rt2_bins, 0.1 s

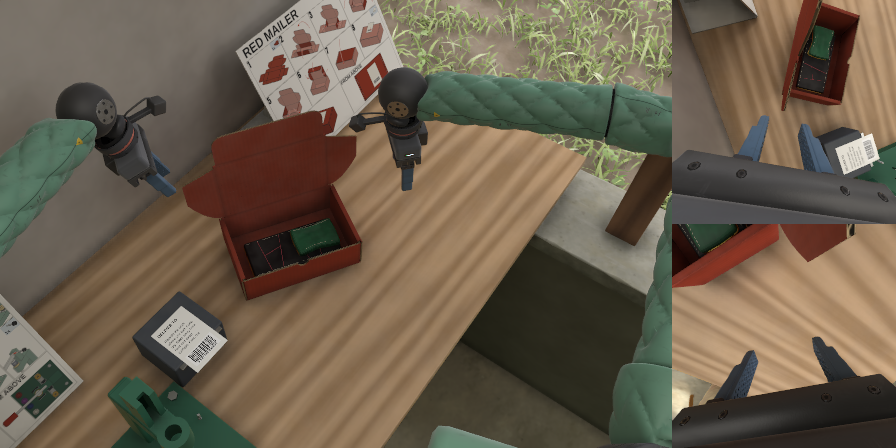R 791 -293 127, -1 -7 -100, 97 -25 0, 73. L 866 153 227, -5 -38 -92, -100 3 4, 40. Base. Camera 41 175 1149, 54 -23 -81, -40 -92 0

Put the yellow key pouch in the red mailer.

0 148 124 128 133 127 123 85 128 128 128 128 128 128 162 128 128 128
